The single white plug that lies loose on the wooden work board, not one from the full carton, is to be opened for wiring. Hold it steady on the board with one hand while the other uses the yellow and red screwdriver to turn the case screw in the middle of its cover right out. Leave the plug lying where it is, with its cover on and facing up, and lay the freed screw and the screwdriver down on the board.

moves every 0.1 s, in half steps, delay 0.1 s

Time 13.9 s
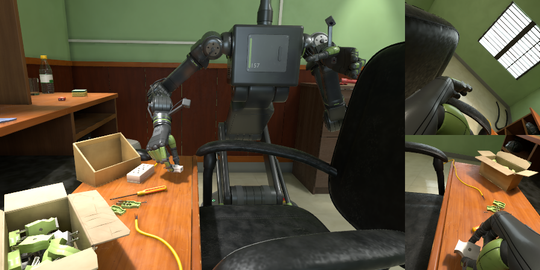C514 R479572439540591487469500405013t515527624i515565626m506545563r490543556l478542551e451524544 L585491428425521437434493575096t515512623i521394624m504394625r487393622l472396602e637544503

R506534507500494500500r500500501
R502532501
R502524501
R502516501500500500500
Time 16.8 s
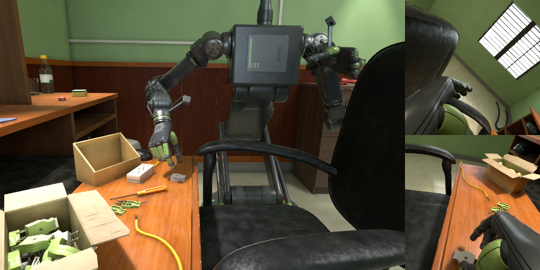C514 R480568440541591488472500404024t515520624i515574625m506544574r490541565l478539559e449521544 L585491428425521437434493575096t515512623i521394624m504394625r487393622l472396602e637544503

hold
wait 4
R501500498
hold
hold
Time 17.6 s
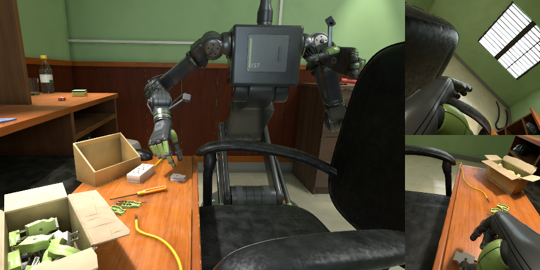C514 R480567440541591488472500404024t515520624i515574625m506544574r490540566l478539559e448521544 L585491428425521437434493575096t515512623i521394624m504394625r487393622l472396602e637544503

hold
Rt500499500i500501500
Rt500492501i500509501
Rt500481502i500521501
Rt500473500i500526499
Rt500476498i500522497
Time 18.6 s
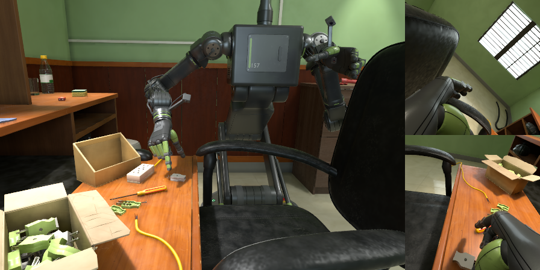C514 R480567440541591488472500404071t515488623i515605624m506544574r490540566l478539559e448521544 L585491428425521437434493575096t515512623i521394624m504394625r487393622l472396602e637544503

Lm500501500
Li498500500m500515500r500508501l500501501
Li496500500m500547485r500538496l502520507
Li495500500m501555465r502563471l505552499
Lm502543453r502554450l507563471
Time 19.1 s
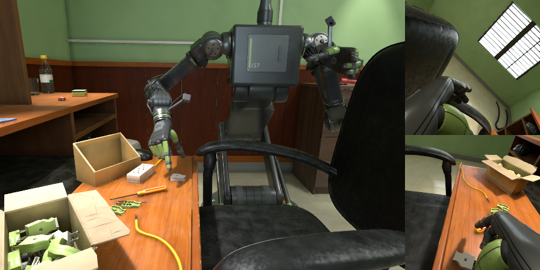C514 R480567440541591488472500404071t515488623i515605624m506544574r490540566l478539559e448521544 L585491428425521437434493575086t515512623i518395624m504426619r487418621l473407607e637544503

Li498500500m502518463r502528451l505543452
Lr501505472l502514460
Ll500500484
Lr500500497l501500498
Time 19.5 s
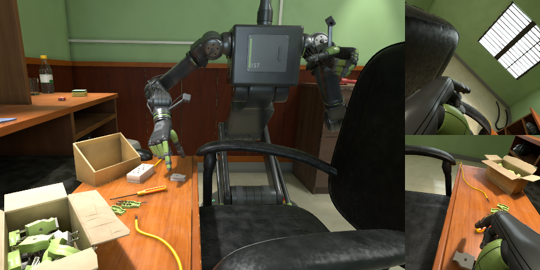C514 R480567440541591488472500404071t515488623i515605624m506544574r490540566l478539559e448521544 L585491428425521437434493575072t515512623i516395624m506456575r490460568l478461563e637544503

R501498498499498502500t500515501i500489501 L496502500500502500500t500495501i499504501r500500498l501500497
R500498496500496504500t500516501i500489502 L483506499500506500500
R498496490499490508500t500514498i500487500 L462512497501510498500t500494501i500504501
R496496483498484514500t500509493i500488491 L441518497500516496500t500493501i500507501e492500494
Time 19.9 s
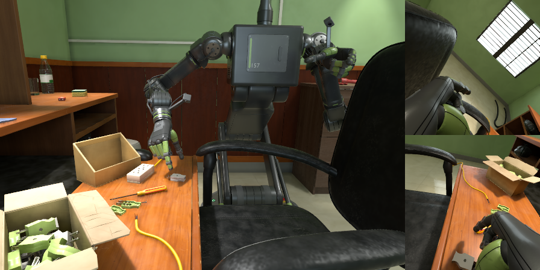C514 R479567440539591489474499403052t515502624i515595625m506544574r490540566l478539559e448520543 L582492428424521439437493577065t515508624i515398625m506456574r490460566l479461560e636544503

R493494480499480517500t500511486i500488488 L424524497500522496500t500494500e511490483
R494492478499478519500t501510485i501489484 L415528497500526496500t500495500i500505500e508488480
R495494476499476519500t501511489i501490490 L411528496500526496500t500496500i500504500e494492478
R496494479497476518500t501508494i502490494 L408528497500526496500t500495500i500503500e499484467
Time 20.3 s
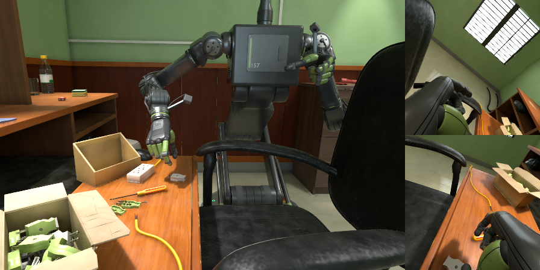C514 R478567435528596493490496401031t516515610i516579611m506544574r490540566l478539559e444516537 L564497428415524452450496587055t515501624i515406626m506456574r490460566l479461560e636543500

R496494479496478520500t500502498i501498498 L408528499500528496500t500495500i500504500e496482464
R496494479498478521500t500504499i500497499 L410528498500528496500t500496500i500504500e493480460
R494496478499476519500i500498500 L408528497498526495500t500495500e490474455
R495502476499476519500 L408528497499526493500i500504500e478476459
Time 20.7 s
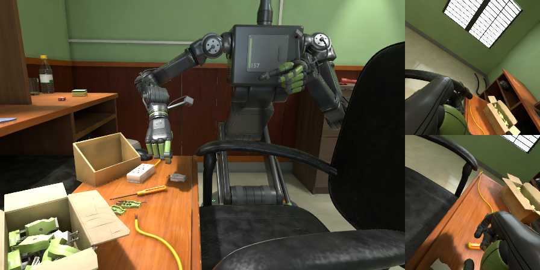C514 R476566431514599496508494400022t516521606i517573607m506544574r490540566l478539559e442513529 L544504428409527470468498595047t515496624i515410626m506456574r490460566l479461560e634540493

R495508476497476518500t500499500i500499500 L408528497500526494500t500496500i500504500e467482465
R495512476497478518500t501504499i501494498m500500498r500500498l501500498 L408528497500526496500t500496500i500504500e460482466
R493516475498478521500t500501500i500498500m500499500r500500501l501500500 L406528496500528496500t500496500i500504500e458478465
R493518475498476521500t501505499i501496499m500500498r500500498l501500499 L406526498500528496500t500496500i500504500e454474464
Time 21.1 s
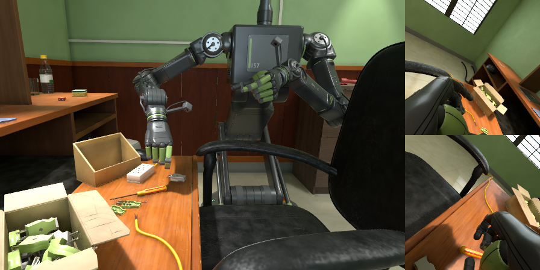C514 R473568425501600495526495404017t517524606i517568607m506544573r490540565l479539558e442513523 L523511428406531488487500599040t515491624i515415626m506456574r490460566l479461560e628535485

R493516475497478518500t500499500i499503501m500500501r500500501l500500501 L410524498500526496500t500496500i500504500e452470465
R495516476498480516500 L413520496500524496500i500504500e452468465
R495514481498482514500 L430520497500518496500t500497500i500504500e459470472
R498508488498486510500t500499501 L455512499499512497500t500497500i500505500e475474477
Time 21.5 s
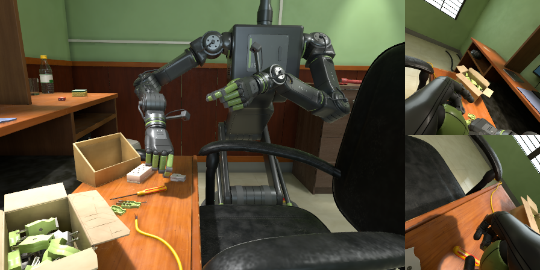C514 R471573420488599493542499409017t517524606i517570607m506544574r490540566l479539559e444514517 L503517428406534506506500600034t515487624i515420626m506456574r490460566l479461560e618529477

R500500494498492506500 L476504501498508499500t500496500i500505500e489478480
R501498498498498504500 Lt500496500i500506500
Lt500496500i500506500
Lt500496500i500506500
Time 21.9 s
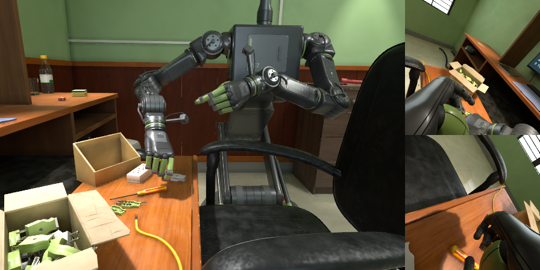C514 R471574418484598492546500411018t517524607i517570607m506544574r490540566l479539559e445515514 L498518429407535510511500599025t515482624i515427626m506456574r490460566l479461560e615525474

L502498501t500496500i500506500
Lt500496500i500506500
Lt500496500i500506500
R502496505 L503496503t500495500i500506500
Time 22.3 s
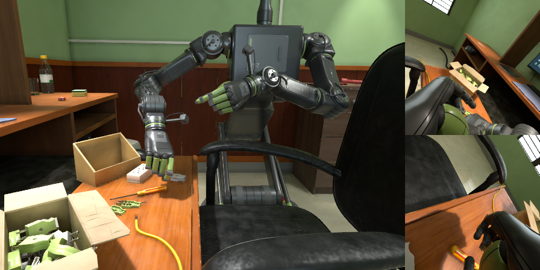C514 R471574418484598492546500411018t517524607i517570607m506544574r490540566l479539559e445515514 L498519428407535510511500599018t515478625i515433626m506456574r490460566l479461560e615525474

Lt499495500i500506500
Lt499495500i500507500
Lt500495500i501507500
Lt500495500i501507500
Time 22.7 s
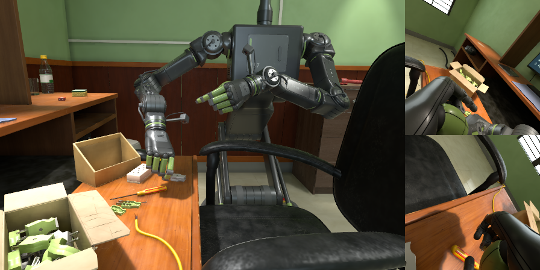C514 R471573419484598492546500411018t517524607i517570607m506544574r490540566l479539559e445515515 L498518429407535510511500599009t515472625i516441626m506456574r490460566l479461560e615525474

Lt500495500i501507500
Lt500495500i501506499
Lt500495500
R499502502 Lt500494500
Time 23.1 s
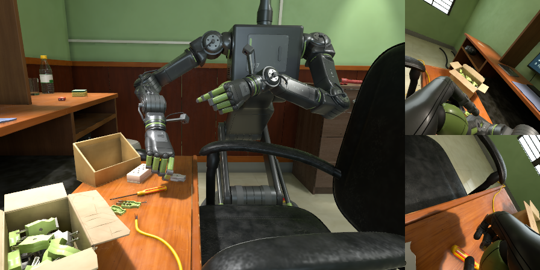C514 R471573419484598492546500411018t517524607i517570607m506544574r490540566l479539559e445515515 L498518429407535510511500599000t515466625i517450625m506456574r490460566l479461560e615525474

R497512501 Lt500494500
R497522503500498500500 Lt500494500
R494530504
R494530504 Lt500497499
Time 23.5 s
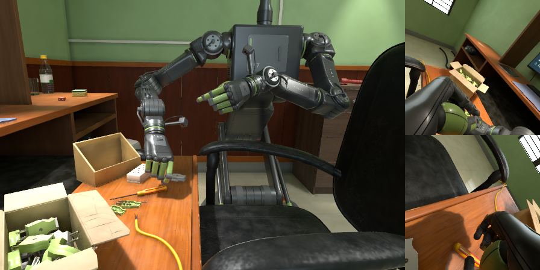C514 R470577419485598492547500412018t517524607i517570607m506544574r490540566l479539559e445516515 L498518429407535510511500599000t515463625i517451625m506456574r490460566l479461560e615525474

R498524504
R500518500
R502516501 Lt500497499
R502512501 Lt501496499i499500500
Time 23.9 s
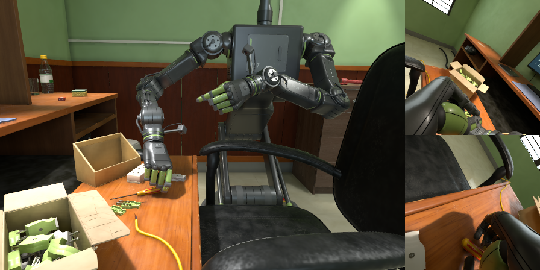C514 R469583419485598492547500412018t517524607i517570607m506544574r490540566l479539559e447518515 L498518429407535510511500599000t515463625i517451625m506456574r490460566l479461560e615525474

R501510503
Lt501495499i500501500m500500499
Lt501494498i501504499m500500497r500500498l500499498
Lr500500497l500500498
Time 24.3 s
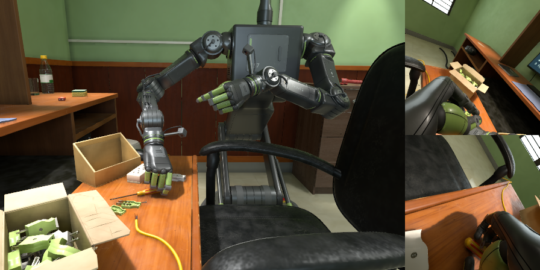C514 R469585419485598491547500412018t517524607i517570607m506544574r490540566l479539559e447519515 L499518429407535510511500599000t515461625i517449625m506456574r490460566l479461560e615525474

Ri500501501 Lm500500497r500500497l500500497
Lm500500497r500500497l500500498
Lr500499498l500499498
R502498501 Lm500500498
Rt500505500i500496501 Lr500499499
Ll501500499
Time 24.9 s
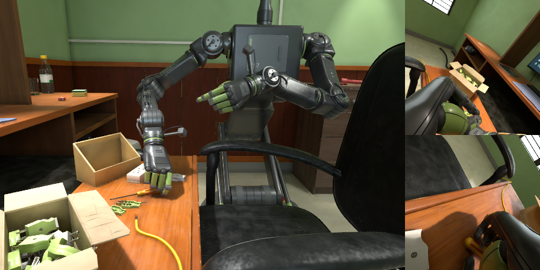C514 R469585419485598491547500412018t517524607i517570607m506544574r490540566l479539559e447519515 L498518429407535510511500599000t515461624i517450625m506456569r490459561l478460556e615525474

Ri501495500
Ri501495500
Ri501495500 Lt500496498i500503499
Rt500497500i500495501
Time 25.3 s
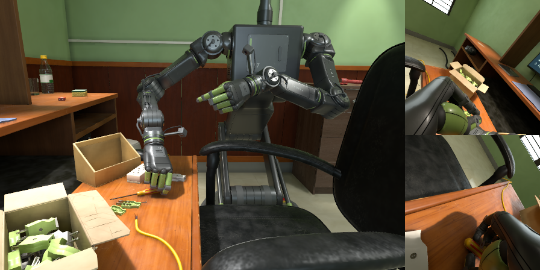C514 R469585419485598491547500412010t517529607i518564607m506544574r490540566l479539559e447519515 L498518429407535510511500599000t515461624i517450625m506456568r490459561l479460555e615525474

Rt500496500i500496501
Ri500495501
Ri500495500 Li501502499
Ri501495500
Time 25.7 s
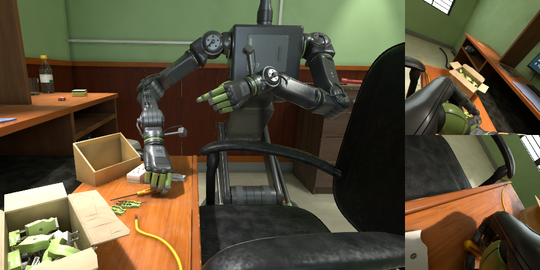C514 R469585419485598491547500412011t517526607i518560608m506544574r490540566l479539559e448519515 L499518429407535510511500599000t515462624i517450625m506456568r490459561l479460555e615525474

Ri501495500
Ri500495500
Rt500504499i500498499 Lt501495499
Rt501511496i501493495m500500498r500500498l500500498
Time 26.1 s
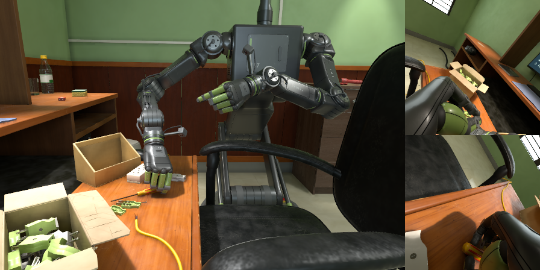C514 R469585419485598491547500412009t517525607i519555608m506544574r490540566l479539559e447519515 L499518429407535510511500599000t514462624i518452625m506456568r490459561l479460555e615525474

Rt502517493i503488491m500500497r500500497
Rt501516492i503486490m500500497l501500497 Lt500496498i500499500
R499496502t501513493m500500497r500500497 Lm500500501r500500501l500500501
R500492500i504484490m500500497r500500497l501501498
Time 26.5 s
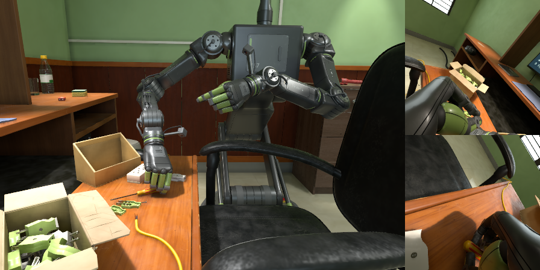C514 R469585419485598492547500412004t518531606i519556607m506544571r490540563l479539557e447519515 L498518429407535510511500599000t515463624i518452625m506456568r490459561l479460555e615525474

R502478501t500509494i503486491m500500497l501500498
R502462501500500500500t499505496i502489494m500500497r500500497l500500498 Lm500500499r500500499
R502454501t498502497i502492496m500500497l500500498 Ll500500499
R503456499m500500497r500501497l500500498
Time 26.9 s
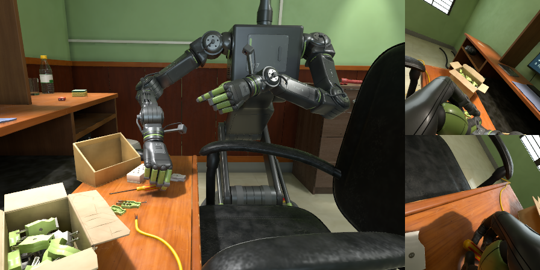C514 R469581419485598492547500412004t519531607i519557608m507544568r490540560l479540555e446517515 L498518429407535510511500599000t514463624i518452625m506456569r490459561l479460556e615525474

R500468500m500500497l500501498
R502484501r500501498l500501498
hold
Rm500501499r499501499l500501499
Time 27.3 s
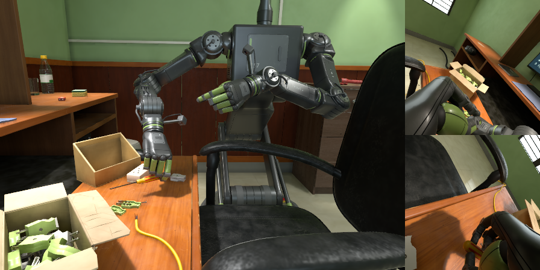C514 R469575419485598492547500412005t518530607i520556608m507544564r490541557l479541552e444514515 L498518429407535510511500599000t514463624i518452625m506456568r490459560l478460555e615525474

hold
R502492505501496498500
R505482513503490497500r500502499
R511468526506480496500 Li500498500
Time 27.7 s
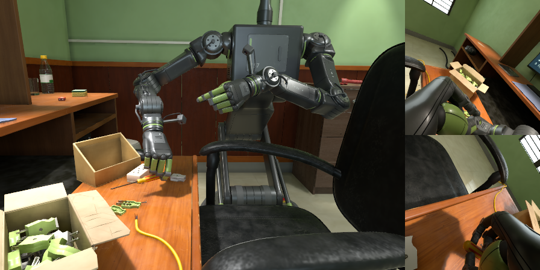C514 R469573420486599493550501413005t518530607i520556608m507545563r490542556l478542551e443513515 L498518429407535510511500599000t514463624i518452625m506456568r490459560l478460555e615525474

R518450540510468491500
R522438550514460488500t499504496
R525430556516456487500t500506496i501490495 Lt500496499i500498500
R528426559516452487500t500507495i501488494 Li500498500
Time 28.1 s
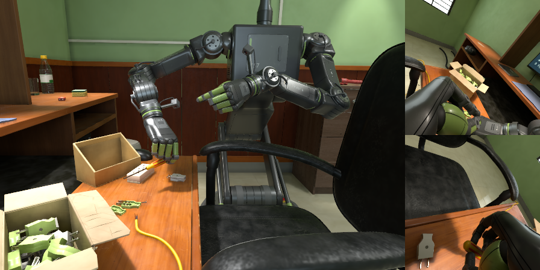C514 R474562430494600499572503431005t518531607i520557608m507545563r490543556l478542551e438503517 L498518429407535510511500599000t515463624i518452625m506456568r490459560l478460555e615525474

R528424559516452487500t500509494i501487492 Li500498500
R528424559517452485500t500510493i501485491 Li500498500
R528424557519452486500t500511492i501483489 Li500498500
R529428555518452488500 Li500498500
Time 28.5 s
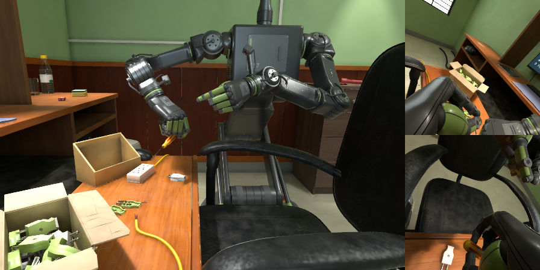C514 R480546443502599510592502461004t518532607i519557608m507545563r490543556l478542551e436496516 L498518429407535510511500599000t514463624i518452625m506456568r490459560l478460555e615525474

R528432553516454487500 Li500498500
R523444544514464488500i503484490 L499502502i500498500
R515460532509476493500 L492512503i500498500e492498499
R509478519506486496500 L483524504t500497498i500498500e488496497
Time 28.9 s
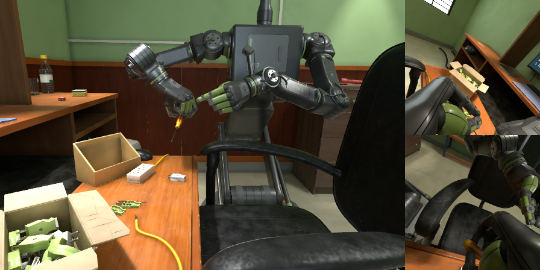C514 R485535453505598520599498487004t518532607i518557608m507545563r490543556l478542551e436496513 L498520429407535510511500599000t514463624i518452625m506456568r490459560l478460555e615525474

Rt499506495i503487493m500500499 L474534505i500498500e482496497
Rt499501497i502491496m500501499l500500499 L474538505i500498500e480498501
Rt498501497 L480530502i500498500e482498501
R502496501i502491495 L488516504t500496499i500498500e487498501
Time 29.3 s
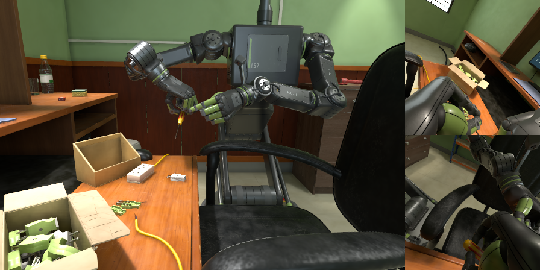C514 R485534454506598521599497489005t518530607i519556608m507545562r490543556l478542550e436496513 L492527429407535510511500599000t514464623i518452625m506456568r490459560l478460555e611524474

L497506503i500498500
Li500498500
Li500498500
Li500498500
Rt499502498i500495498l501500501 L495500502i500498500
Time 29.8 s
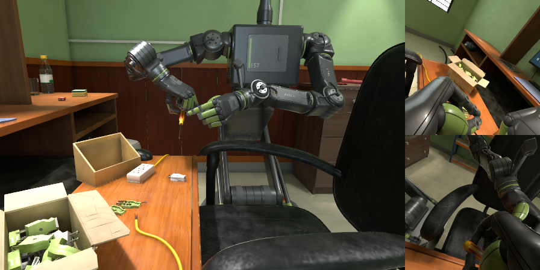C514 R485534454506598521599497489006t517530607i519556607m507546562r490543556l478542550e436496513 L491529429407535510511500599000t514463623i518452625m506456568r490459560l478460555e611525474

Rt499501498i500496498 L483504504i500498500e483488493
Rt499500498 L467510506i500498500e470480488
Rm500499501 L452516506i500498500e456478491
Ri501497499r500499501l500500501 L454524507i500498500e456484497
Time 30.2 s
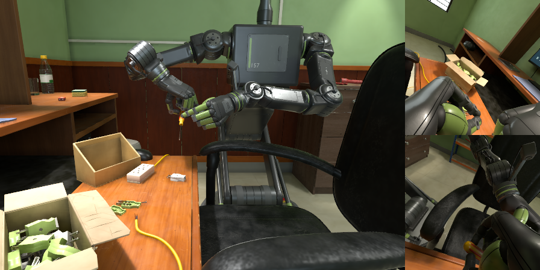C514 R485534454505598521599497489007t517529606i519556607m507546562r490543556l478542551e436496513 L486531430407535510511500599000t514463623i519452625m506456568r490459560l478460555e608522473

Rt500500499m500499502 L470528509e469492502
Rm500500502r500499502l500499502 L489536511e484502507
Rm500500502 L500538515e494510510
Ri500498499m500500502 L505538519e500514511
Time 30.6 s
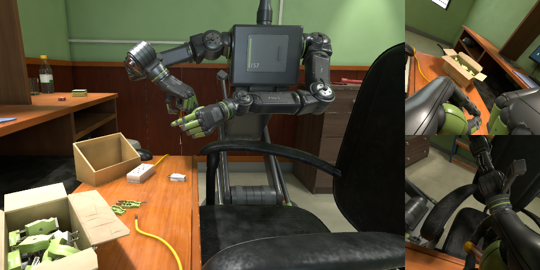C514 R485534454505598521599497489007t517528606i519555607m507545564r490542557l478541552e436496513 L480538432407535510511500599000t514463623i519452625m506456568r490459560l478460555e601521473

Rr500500501l501500501 L506536522e501518513
L505536526
Rt500502499i500497499m500500501 L506532528
Rr500499501 L506528533
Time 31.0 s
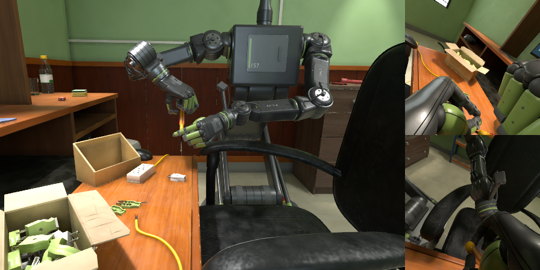C514 R485534454506598521599497489007t517528606i519555607m507545566r490542559l479541553e436496513 L481546437407535510511500599000t514463623i519452625m506456568r490459560l478460555e602525476

Rt500502500 L506526537
Rl500500501 L506522539
L505518541
L506512537
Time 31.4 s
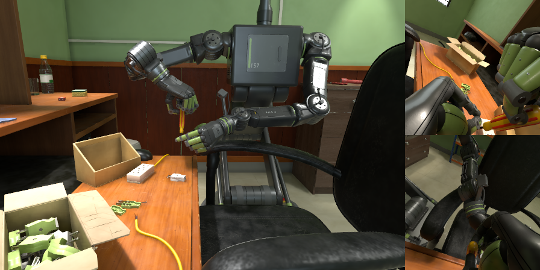C514 R485534454506598521599497489006t517529606i519556608m507544566r490541560l478541554e436496513 L482552444407535510510500599000t514463623i519452625m506456568r490459560l478460555e603532483

L505508530
L504502517
L501500507
L501498503e499492491
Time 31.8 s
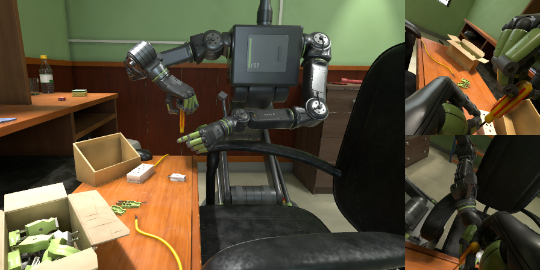C514 R485534454506598521599497489006t517529606i519556608m507544566r490541560l478541554e436496513 L483554450407535510510500599000t514463623i519452625m506456568r490459560l478460555e604536487

Le499492491
hold
hold
R496498505500498500500 L507496499
